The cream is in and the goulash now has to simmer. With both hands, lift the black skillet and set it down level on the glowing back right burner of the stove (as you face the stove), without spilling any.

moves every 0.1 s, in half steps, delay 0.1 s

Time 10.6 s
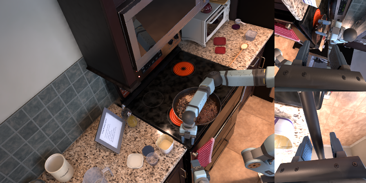C548 R513839437491595471596500471045e570813533 L516820393484531594502405531050e601826291

hold
hold
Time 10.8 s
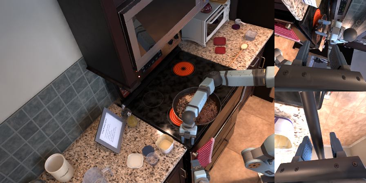C548 R513839437491595471596500472045e570813533 L516820393484531594502405532050e601826291

R503478508
R504458515500502500500
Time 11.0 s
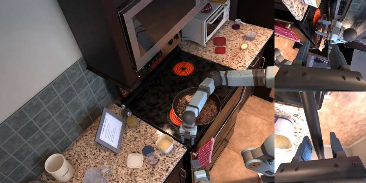C548 R513838437491595471596500472045e570813533 L516820393484531594502405532050e601826291

R506454521497510500500
R511462530494518499497 L500500500
